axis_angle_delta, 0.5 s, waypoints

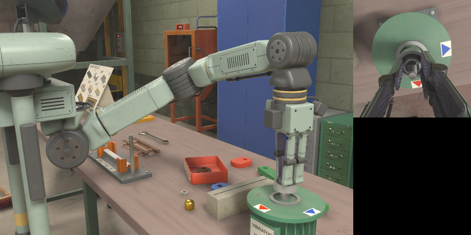R 523 -495 185, 1 -1 -100, -22 -98 1, 25. Base. Camera -36 -959 469, 52 82 -23, 84 -54 -2

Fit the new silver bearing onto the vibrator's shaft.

position: 0.1 0.0 -2.3; rotation: 0.78 0.63 -0.08 0.6; gripper: 0.0
base: 0.0 0.0 0.0
